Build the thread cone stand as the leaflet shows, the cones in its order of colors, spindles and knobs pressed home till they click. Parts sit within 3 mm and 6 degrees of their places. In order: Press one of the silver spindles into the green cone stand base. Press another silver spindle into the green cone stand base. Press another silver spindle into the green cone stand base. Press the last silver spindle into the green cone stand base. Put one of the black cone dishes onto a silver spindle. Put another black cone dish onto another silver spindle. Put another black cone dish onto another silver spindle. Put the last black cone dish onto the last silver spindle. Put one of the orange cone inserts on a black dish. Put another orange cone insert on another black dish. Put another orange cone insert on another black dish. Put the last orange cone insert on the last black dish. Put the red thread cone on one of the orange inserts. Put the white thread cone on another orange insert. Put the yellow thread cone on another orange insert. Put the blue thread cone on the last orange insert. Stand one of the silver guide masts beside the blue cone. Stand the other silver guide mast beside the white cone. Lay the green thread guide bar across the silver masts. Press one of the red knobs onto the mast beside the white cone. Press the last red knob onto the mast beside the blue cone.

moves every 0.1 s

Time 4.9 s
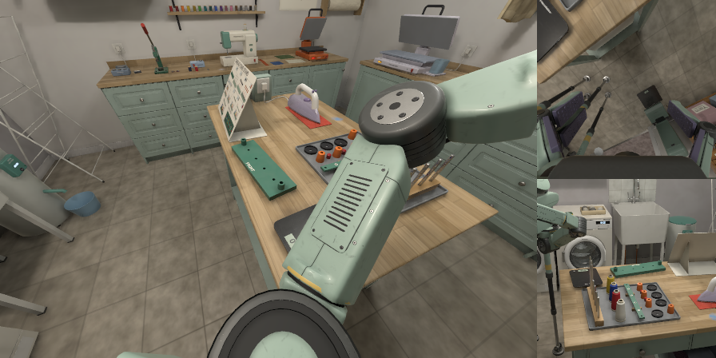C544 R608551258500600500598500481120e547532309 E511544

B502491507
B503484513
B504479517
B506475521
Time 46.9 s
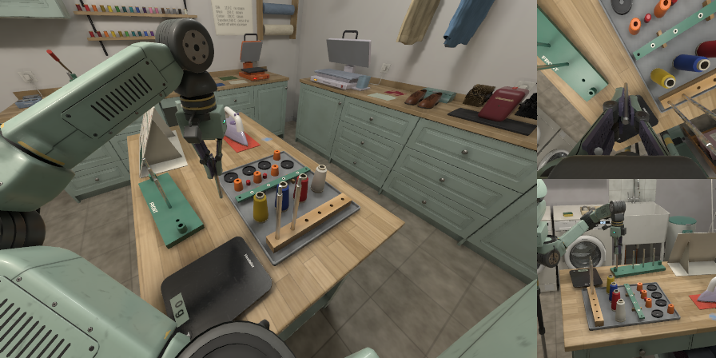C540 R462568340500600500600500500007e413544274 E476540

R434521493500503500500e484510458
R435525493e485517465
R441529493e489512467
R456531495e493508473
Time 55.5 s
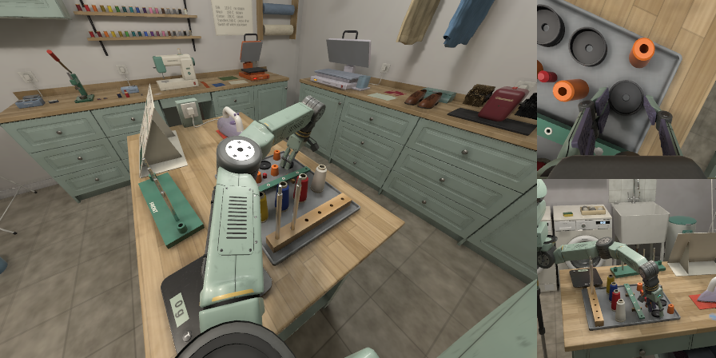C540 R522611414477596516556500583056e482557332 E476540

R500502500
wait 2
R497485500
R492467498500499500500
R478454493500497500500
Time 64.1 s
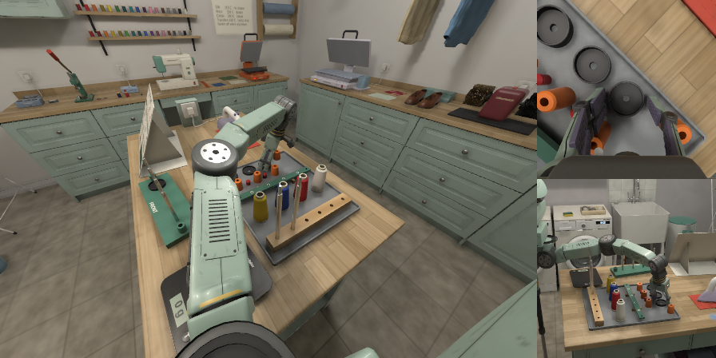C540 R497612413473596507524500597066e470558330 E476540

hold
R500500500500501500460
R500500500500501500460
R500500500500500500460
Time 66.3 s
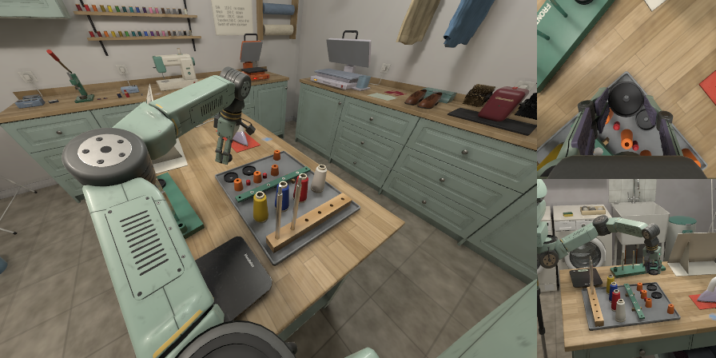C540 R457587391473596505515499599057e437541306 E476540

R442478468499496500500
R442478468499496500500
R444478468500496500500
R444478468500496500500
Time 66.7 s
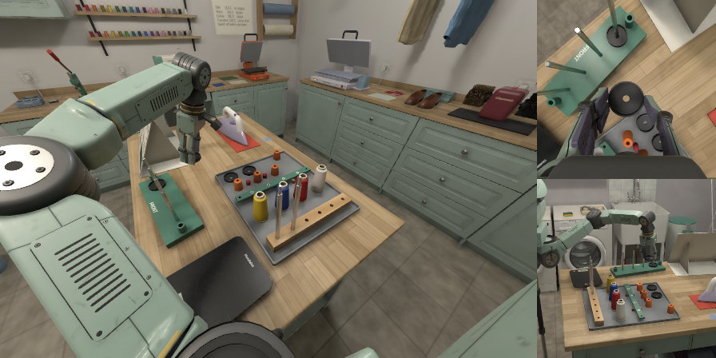C540 R433578378473596503510500600057e426537291 E476540

R443480467499495500500
R446486470499495500500
R456497476
R472507484500498501500
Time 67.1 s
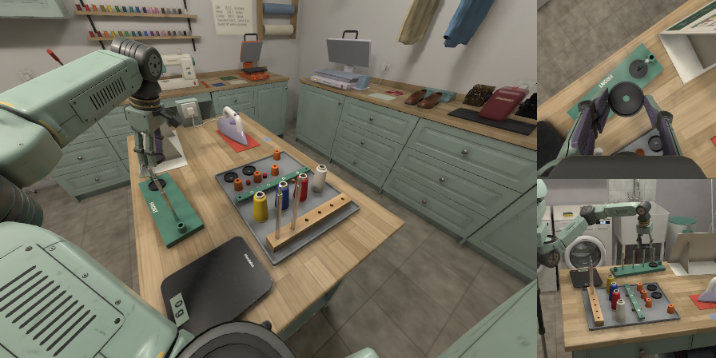C540 R413572367473596501504500600057e419535278 E476540

R486509492
hold
hold
hold
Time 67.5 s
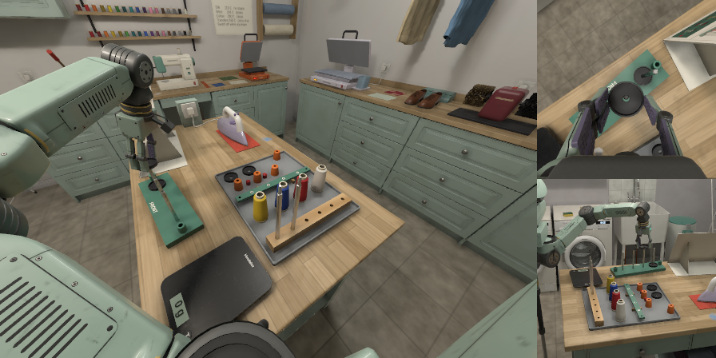C540 R408574364472596501503500600057e418536276 E476540

R500503500
R499505500
R499507500
R500508500
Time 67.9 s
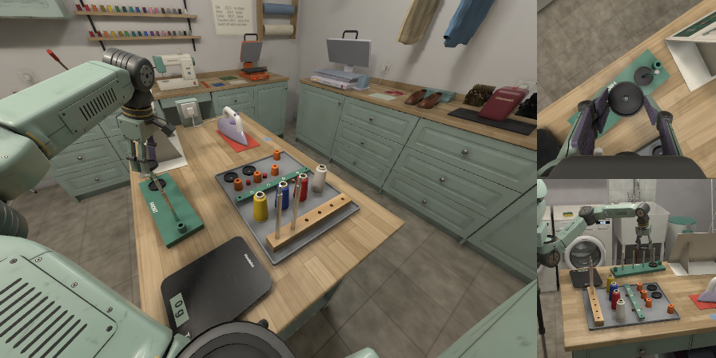C540 R407576364472596501503500600057e417537276 E476540

R500509500
R500509500
R500506500
hold
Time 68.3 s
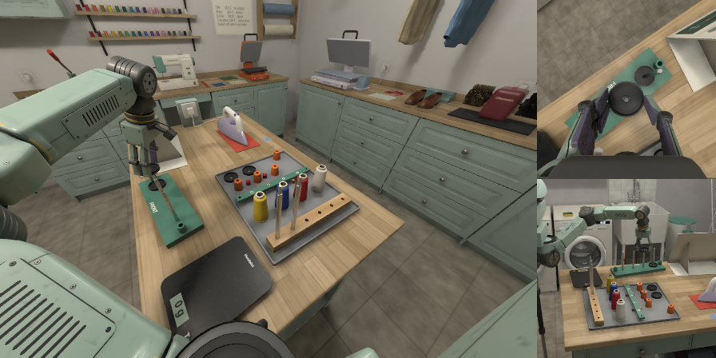C540 R407580364472596501503500600057e416538275 E476540

hold
hold
R500514500
R500529500
R500541500
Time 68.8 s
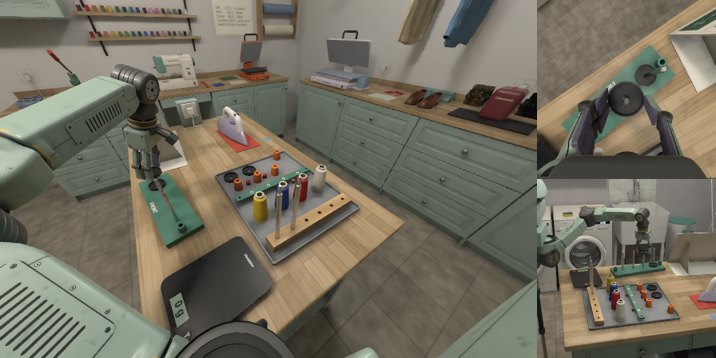C540 R407585364472596501503500600057e415541275 E476540

R500542500
R500542500
R500540500
R500531500
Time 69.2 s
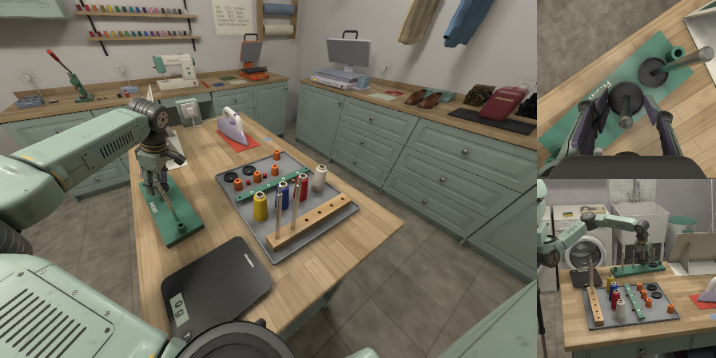C540 R407600364472596501503500600057e412548274 E476540

R500520500
R500509500
hold
hold
R500501500500500500510
R500501500500500500509
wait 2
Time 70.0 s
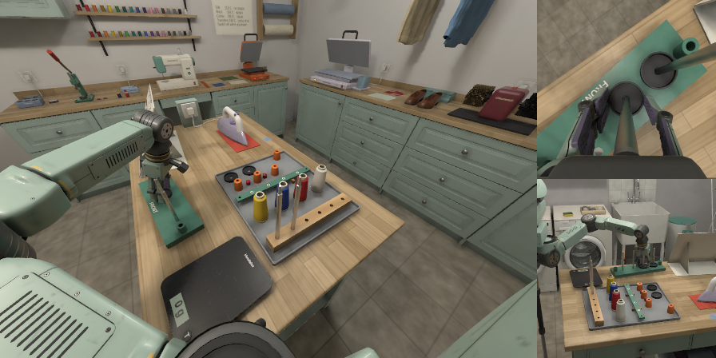C540 R407608364472596501503500600057e411550274 E476540

hold
hold
hold
hold
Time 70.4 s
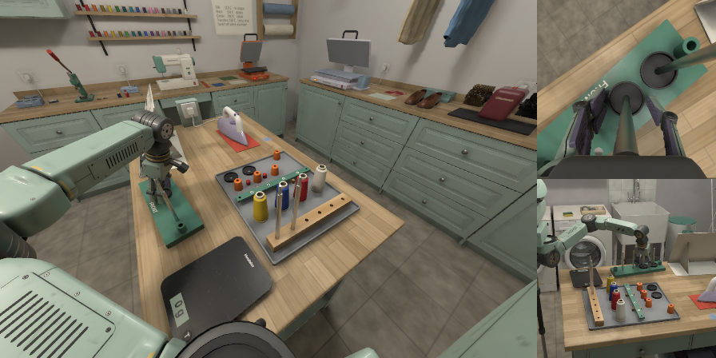C540 R407608364472596501503500600066e411550274 E476540

hold
hold
R500483500
R500466500
R501448500
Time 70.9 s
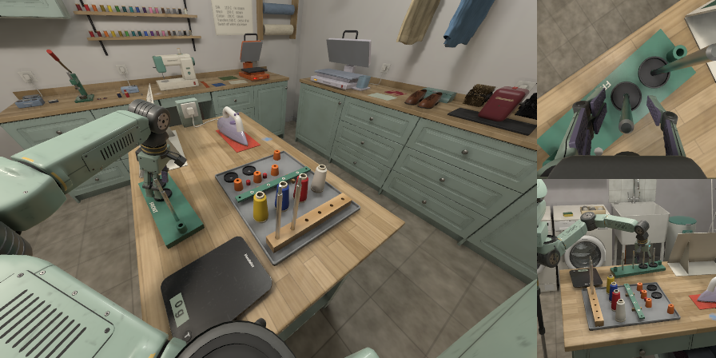C540 R407599364472596501503500600066e412547274 E476540

R501440501
R506439505500501500500
R513448510500503500500
R526469521500505500500
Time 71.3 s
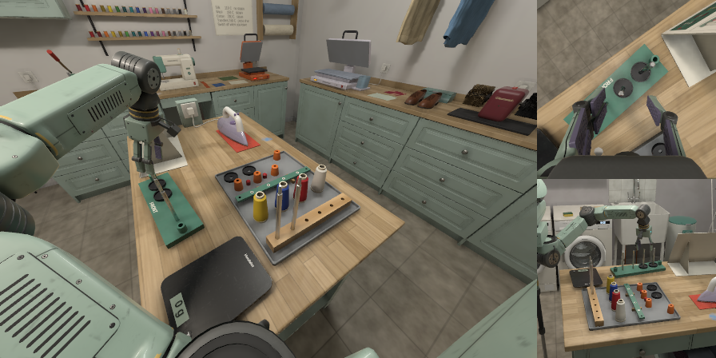C540 R411576367473596502506499600066e418538277 E476540

R537491530499507500500
R545510537499508500500
R548521539500509500500
R549526537501509500500
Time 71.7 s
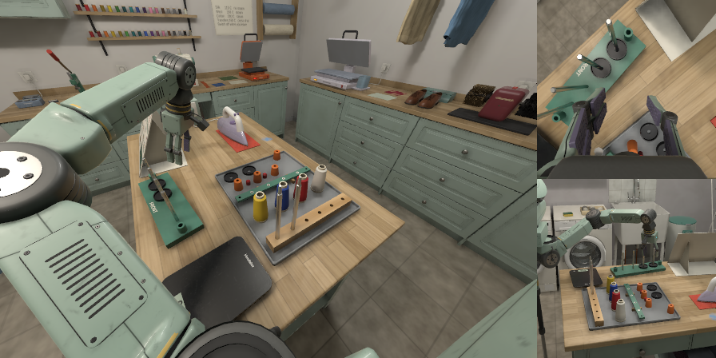C540 R430580382473596504517500598066e425538291 E476540

R551526536501509500500
R551527531500509500500
R553527527500509500500
R555529523501507500500
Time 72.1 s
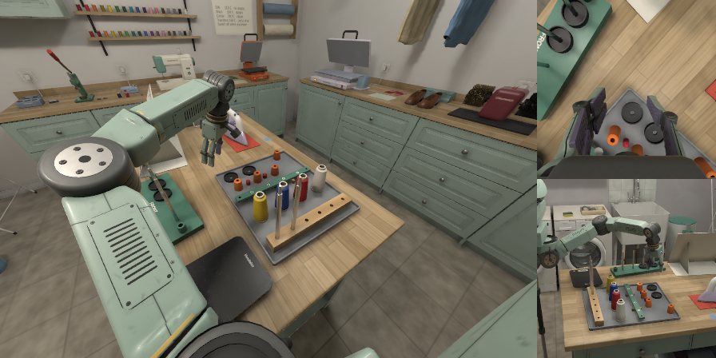C540 R448590392474596507528501596066e433544304 E476540

R557529521501505500500
R556529519501503500500
R553527518
R543523514
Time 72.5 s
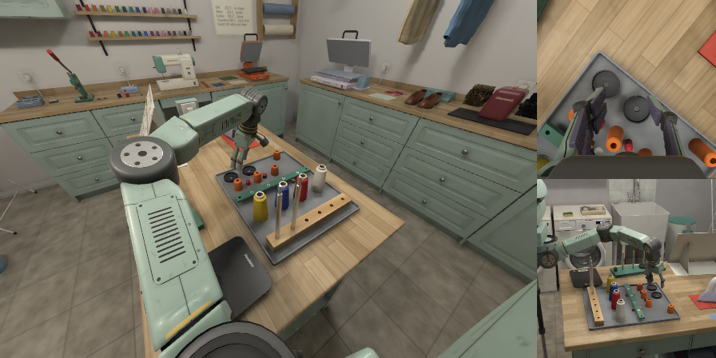C540 R474603401474596509533500594066e444549316 E476540

R532516510
R517508505
R507503502
hold
hold
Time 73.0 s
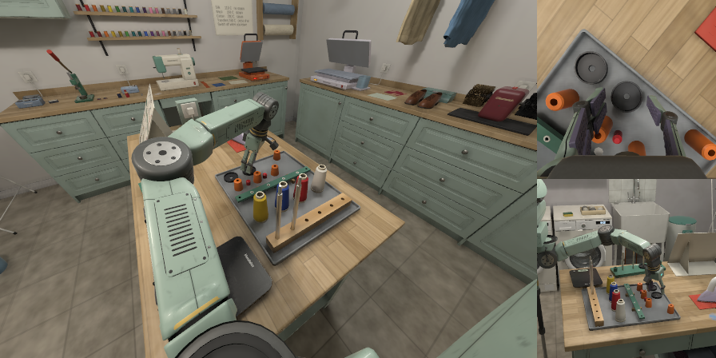C540 R481606403474596509533500595066e450552320 E476540

hold
R500510500
R500519501
R500517501
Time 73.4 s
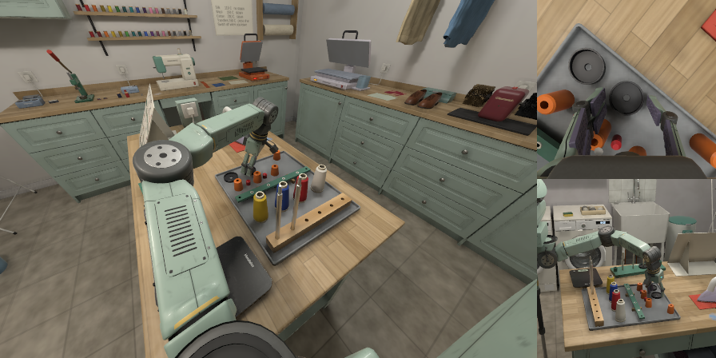C540 R480611403474596509533500594066e449554321 E476540

hold
hold
hold
R500500500500500500460
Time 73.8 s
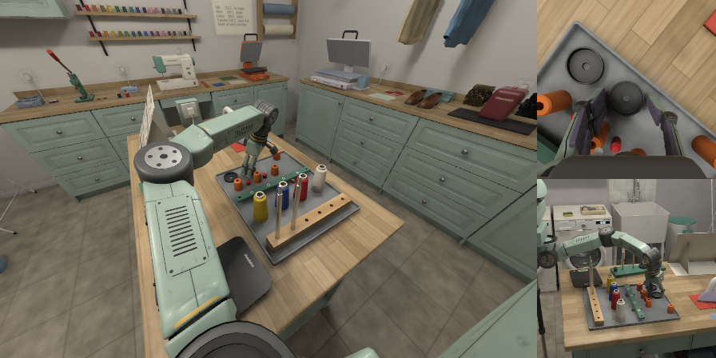C540 R481612403474596509533500594066e449554321 E476540

R500500500500500500460
R500500500500500500460
R500500500500500500460
R500500500500500500490
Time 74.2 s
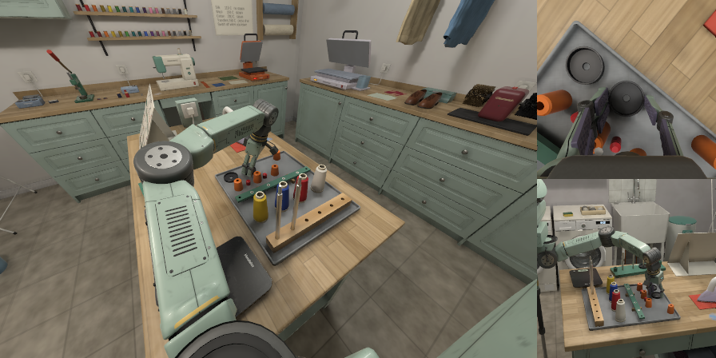C540 R481612403474596509533500594058e449554321 E476540

R500500500500500500490
R499501500500500500490
hold
hold
hold
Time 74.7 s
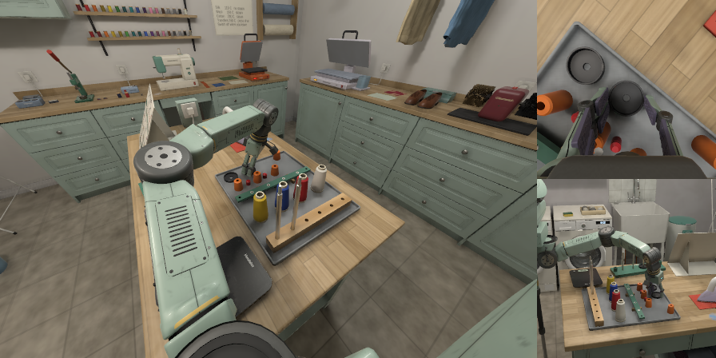C540 R481611403474596509533500594057e449554321 E476540

R498485499
R494469495500499500500
R481458484500497500500
R468459472500496500500
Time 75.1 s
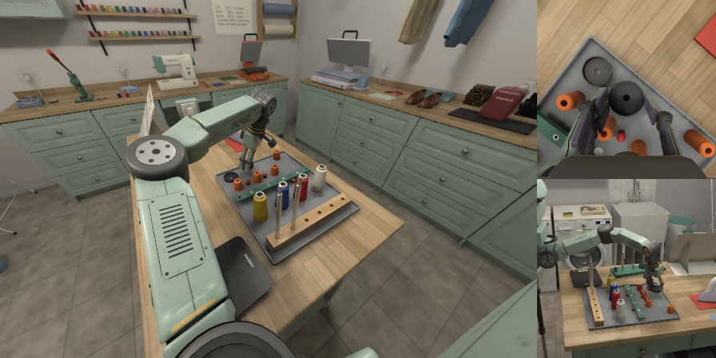C540 R477601400474596509531500595057e447549318 E476540

R458466464499494500500
R455472460499493500500
R453475458499493500500
R451475457499493500500
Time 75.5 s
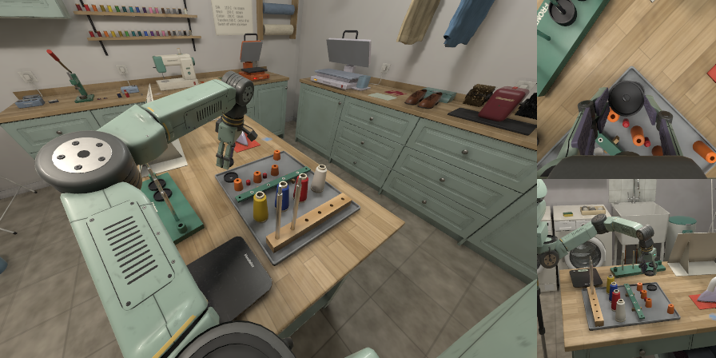C540 R459588385473596507523499597057e433540302 E476540

R451475457499493499500
R451476458499493500500
R452476458499493500500
R451476457499492500500
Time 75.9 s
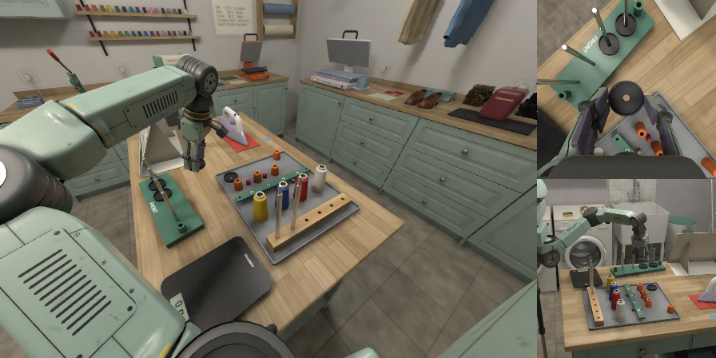C540 R440578368473596505514499599057e422535283 E476540

R452477457499493500500
R455482461499493500500
R466496470499495500500
R477508480499496500500
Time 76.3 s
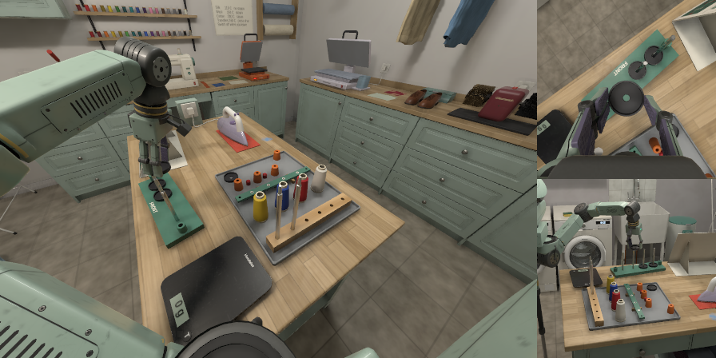C540 R422572353473596502505499600057e417533267 E476540

R489510491
hold
hold
hold
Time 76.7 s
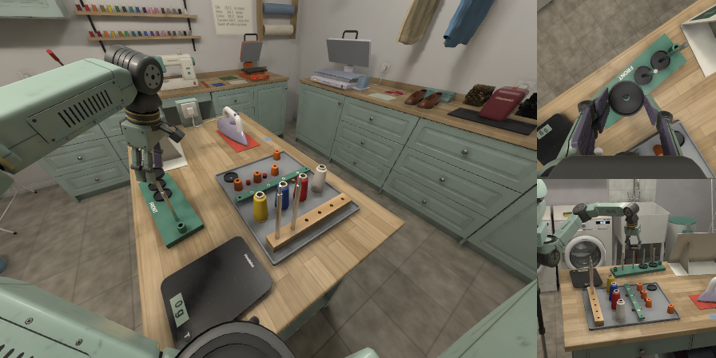C540 R419574351473596501503500600057e415534264 E476540

R500503500
R500506499
R500508499
R500508500
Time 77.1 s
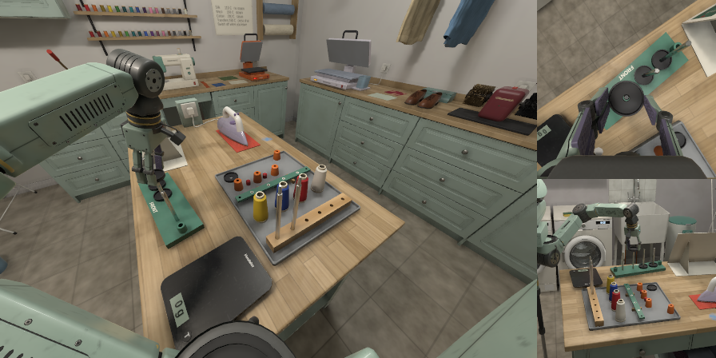C540 R419576350473596501503500600057e415535264 E476540

R500509500
R500509500
R500506500
hold
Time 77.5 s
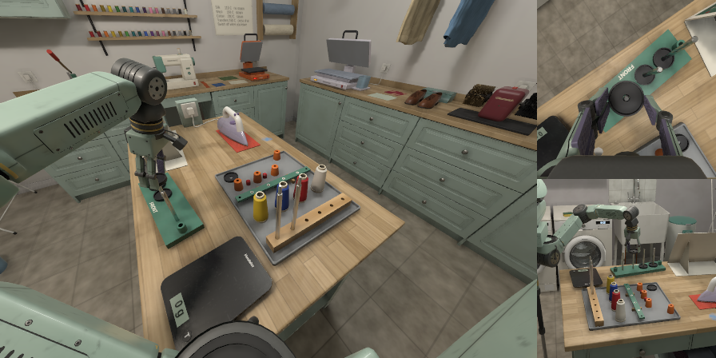C540 R419579350473596501503500600057e414536264 E476540

hold
R500500500
R500503500
R499514500
R499528500e492515499
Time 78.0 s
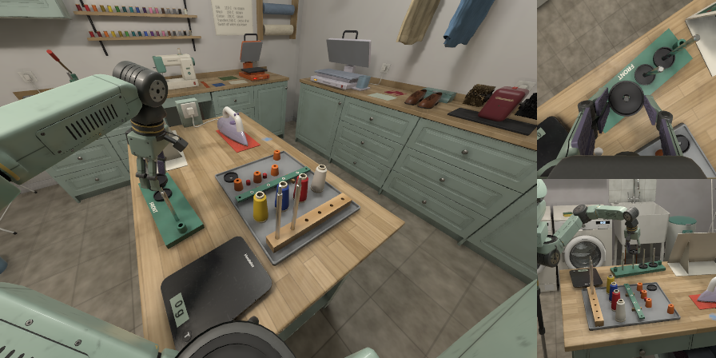C540 R419582351473596501503500600056e413537264 E476540

R500538500
R500542500
R501543500
R501540500
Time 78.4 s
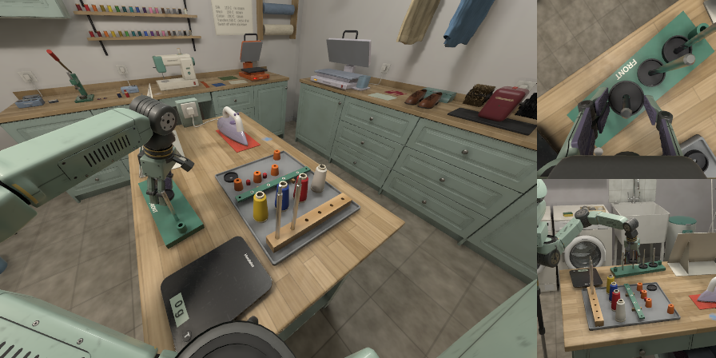C540 R419598351473596500503500600056e410545264 E476540

R500531500
R500520500
R500509500
hold
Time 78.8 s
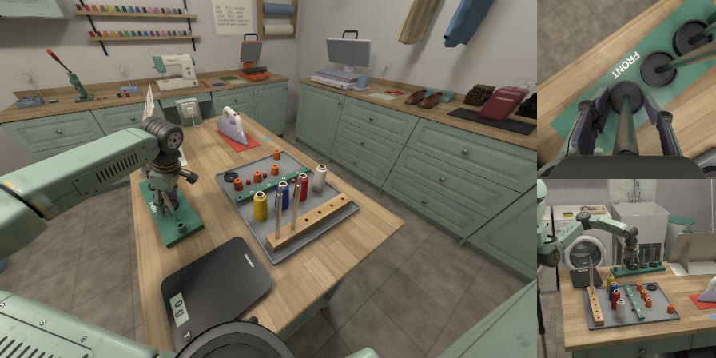C540 R419607351473596501503500600056e408549264 E476540

hold
R500501500500500500510
R500501500500500500509
hold
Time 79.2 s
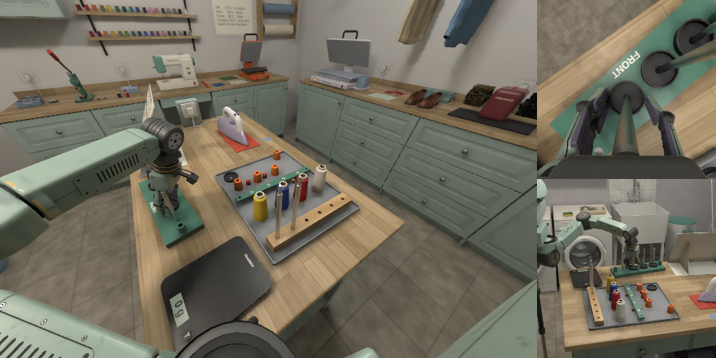C540 R419608350472596500503501600064e408549264 E476540

hold
hold
hold
R500484500
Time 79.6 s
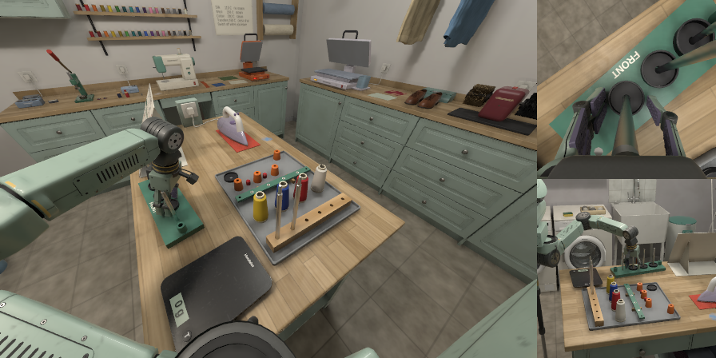C540 R419608351472596500503500600066e408549264 E476540

R500467500
R500450500
R500443500
R503441503500501500500
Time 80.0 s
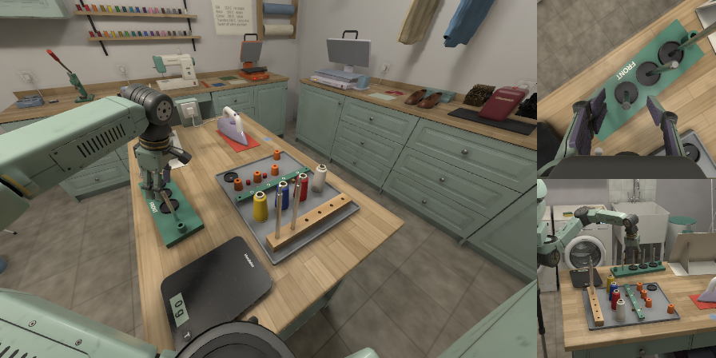C540 R419587351473596501503500600066e411541264 E476540

R507445507500502500500
R516465515500505500500
R525487524500509500500
R533511533500512501500
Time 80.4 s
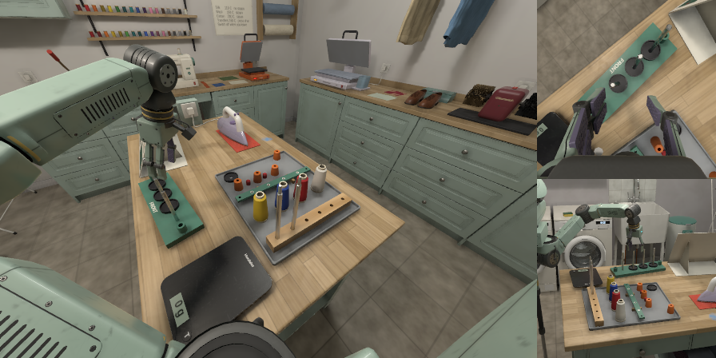C540 R427575358473596504512500599066e417535270 E476540

R538527537500513501500
R539535538500513500500
R539535538500513500500
R538535537500513500500
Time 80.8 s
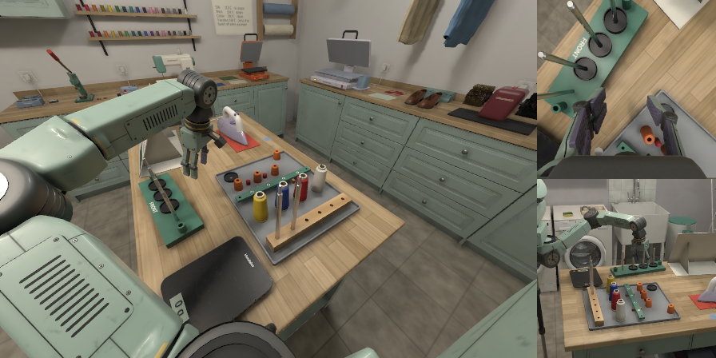C540 R443588373473596508530501595066e420540285 E476540

R539536538501513500500
R539536537501509500500
R537533535501505500500
R530527529
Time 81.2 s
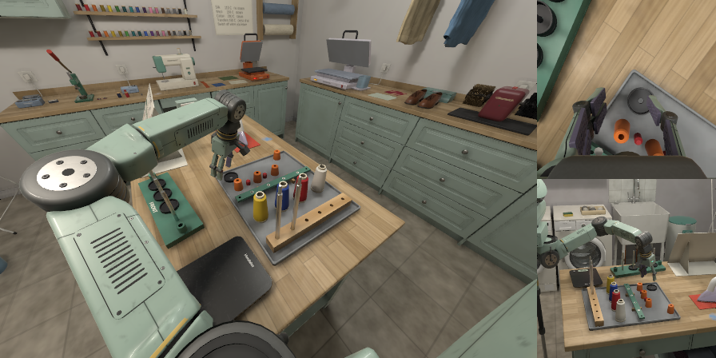C540 R459602388474596511541501591066e428547301 E476540

R522521521
R511511511
R504504504
hold
hold
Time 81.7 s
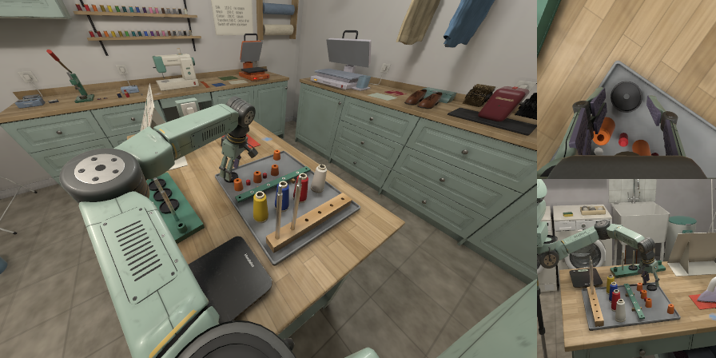C540 R463606392474596511541500591066e432550307 E476540

R500510500
R500519500
R500517500
hold
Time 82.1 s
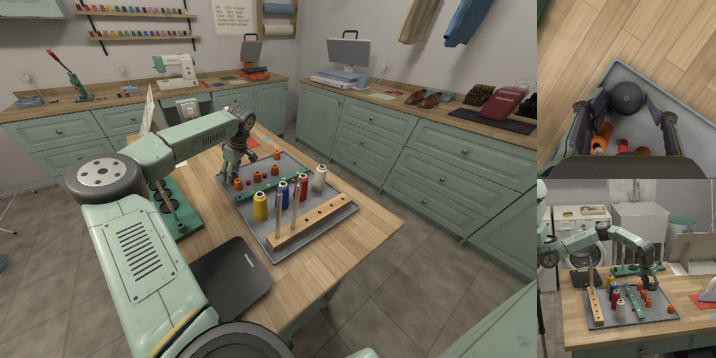C540 R463611392474596511541500591066e432553308 E476540

R500500500
hold
R500500500500500500460
R500500500500500500460
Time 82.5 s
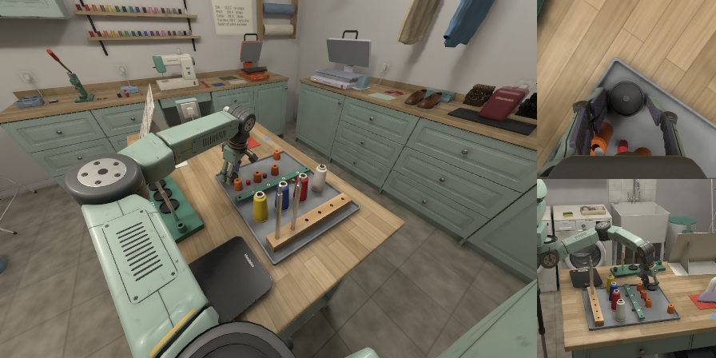C540 R463611392474596511541500591063e432553308 E476540

R500500500500501500460
R500500500500500500460
R500500500500500500490
R500500500500500500490
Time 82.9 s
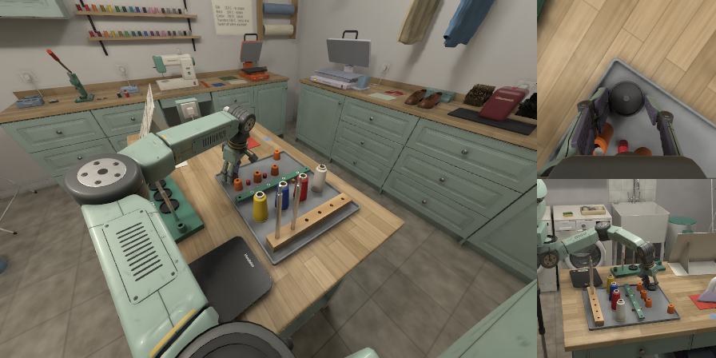C540 R463611392474596511541500591058e432553308 E476540

R500500500500500500490
hold
hold
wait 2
R497486494500504500500
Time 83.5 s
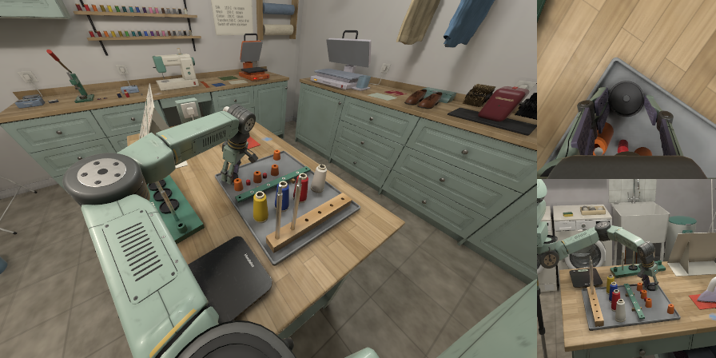C540 R463611392475596511541500591057e432553308 E476540

R492471487500508500500
R485458475500515499500
R480456466499521499500
R476455460499525500500
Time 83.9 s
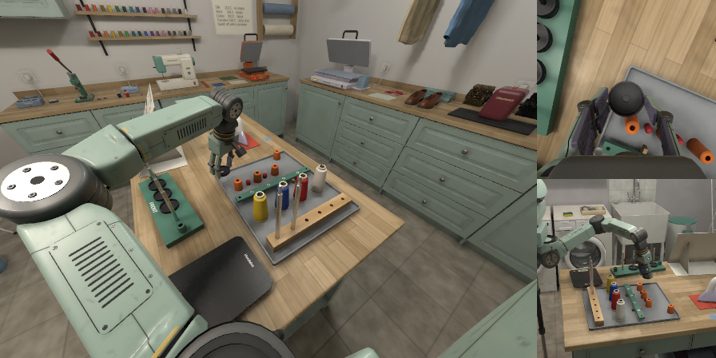C540 R456594381478596518562500578057e424546296 E476540

R475454457499526500500
R474458456499527500500e475497448
R472462453499529500500
R469469450499531500500
